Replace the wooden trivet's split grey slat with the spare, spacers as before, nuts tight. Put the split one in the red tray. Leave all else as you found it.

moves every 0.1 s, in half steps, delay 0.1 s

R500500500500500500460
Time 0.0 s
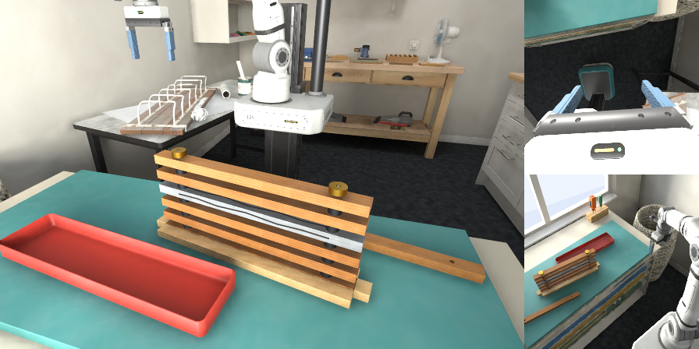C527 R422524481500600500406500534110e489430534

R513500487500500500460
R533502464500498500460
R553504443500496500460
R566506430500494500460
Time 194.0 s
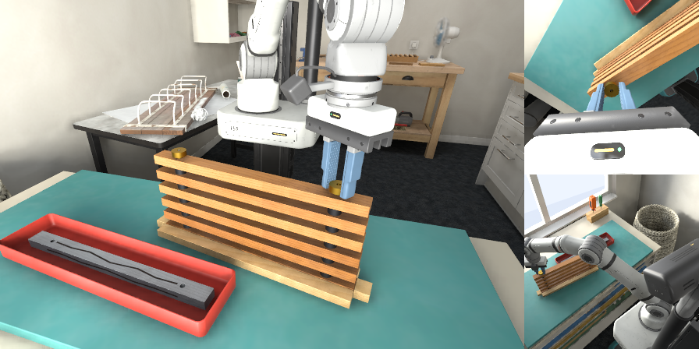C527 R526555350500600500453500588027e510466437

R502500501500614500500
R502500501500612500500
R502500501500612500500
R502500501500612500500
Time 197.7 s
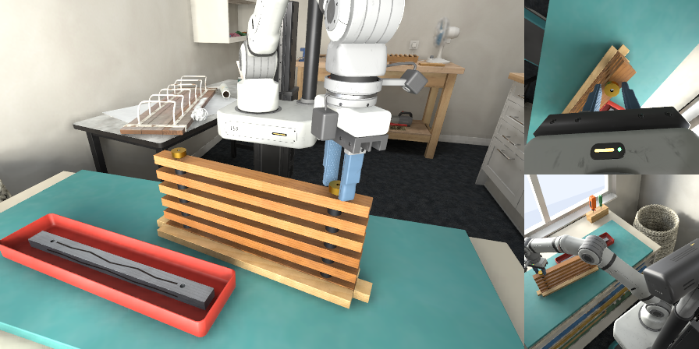C527 R527555350500600500550500413037e510467437

R500498500500388500500
R500500500500388500500
R500500500500394500500
R500500500500434500500
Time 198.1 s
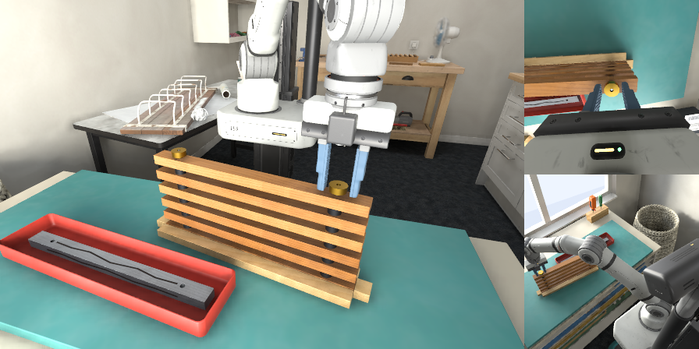C527 R527555350500600500595500468037e510467437

R500500500500476500500
hold
R499498502500500500463
R501498503
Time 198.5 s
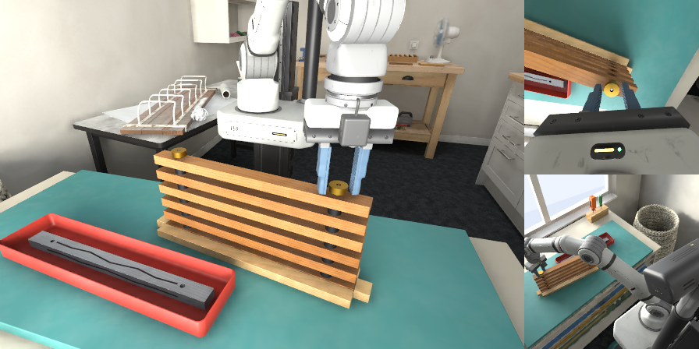C527 R527555350500600500600500498037e510467437

R500500500
hold
R500502500
hold
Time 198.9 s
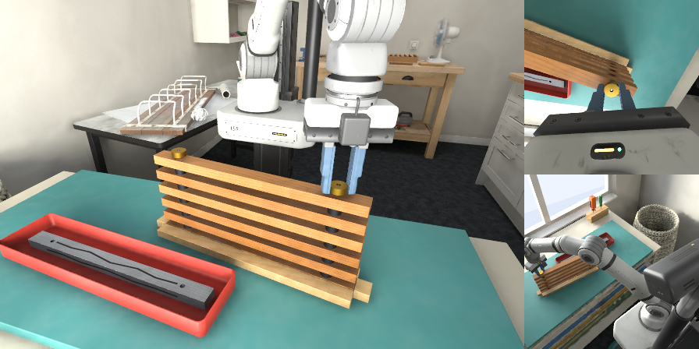C527 R527555350500600500600500497026e510467437

hold
hold
R500502500500546500500
R500502500500594500500
R500502500500612500500
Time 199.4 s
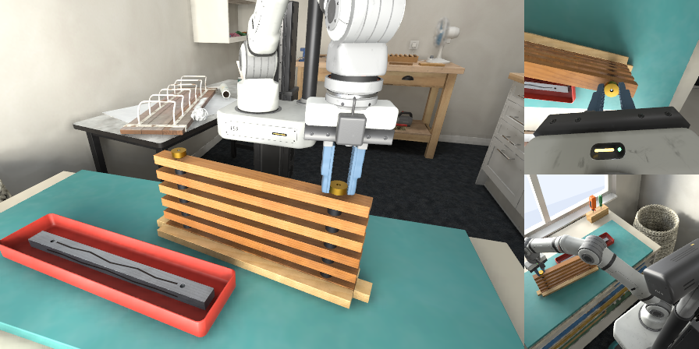C527 R527555350500600500597500475025e510467437

R500502500500612500500
R500502500500614500500
R500502500500614500500
R499502502500614500500
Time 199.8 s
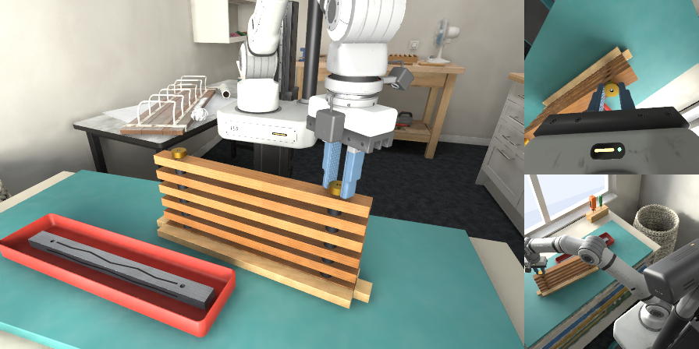C527 R527555350500600500547500412025e510467437

R499500502500614500500
R499500502500614500500
R499500502500614500500
R499500502500612500500
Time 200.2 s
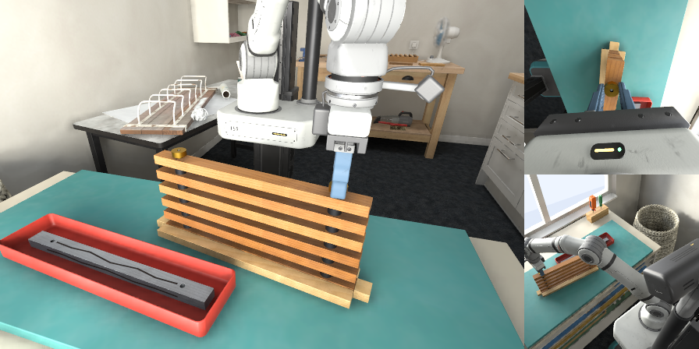C527 R527555350500600500465500406025e510467437

R499500502500612500500
R499500502500612500500
R499500502500614500500
R499500502500614500500
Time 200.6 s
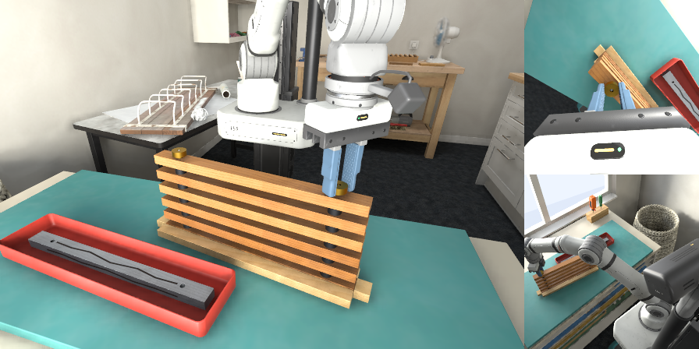C527 R527555350500600500404500473025e510466437

R500500500500612500500
R500500500500612500500
R500500500500612500500
R500500500500614500500
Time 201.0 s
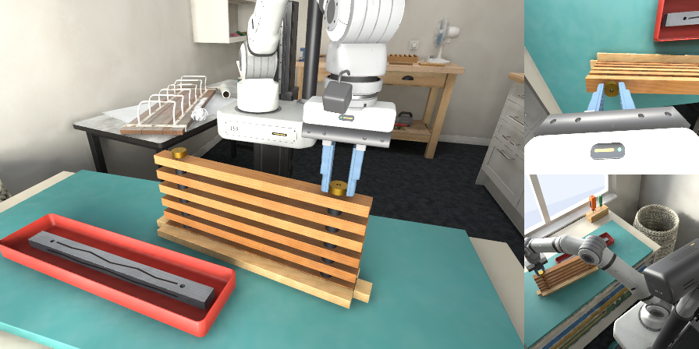C527 R527555350500600500410500544025e510467437

R500500500500614500500
R500500500500612500500
R502500501500612500500
R502500501500612500500
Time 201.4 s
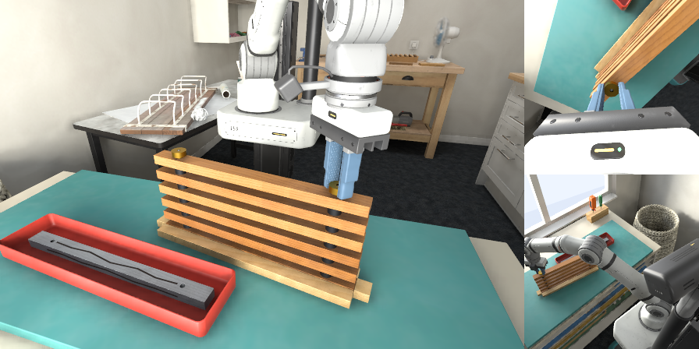C527 R526555350500600500483500598025e510467437

R502500501500612500500
R500500500500614500500
R500500500500614500500
R500500500500612500500
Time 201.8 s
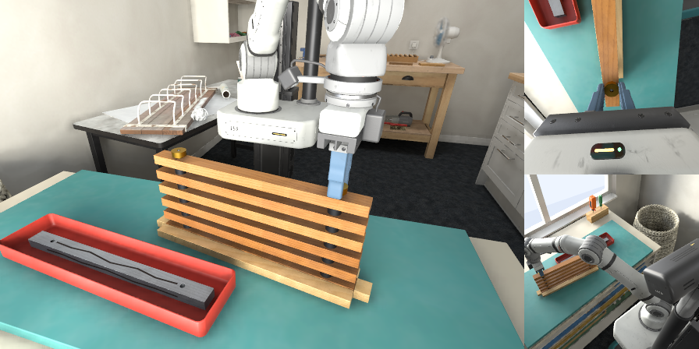C527 R526555350500600500562500579025e510467437

R500500500500604500511
R500500500500566500500
R500500500500526500500
hold
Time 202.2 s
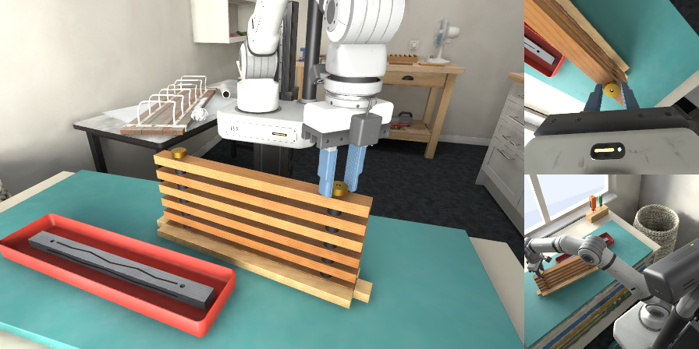C527 R526555350500600500592500540036e510467437

hold
hold
R500500500500492500500
R500500500500452500500
R500500500500412500500
